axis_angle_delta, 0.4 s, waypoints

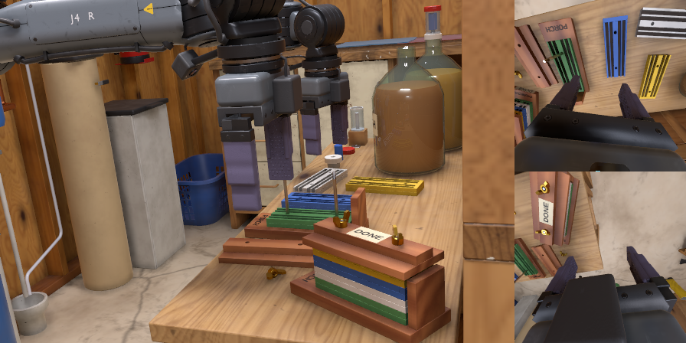R 262 -291 926, 0 0 -100, 0 -100 0, 94. L 210 150 861, 0 0 -100, 35 94 0, 72. Base. Camera 495 -854 1111, -38 89 -27, 93 36 -10

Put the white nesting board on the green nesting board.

right position: 0.0 0.0 0.0
left position: 2.3 4.3 -1.8; rotation: 0.00 -0.01 -1.00 46.1
base: 0.0 0.0 0.0
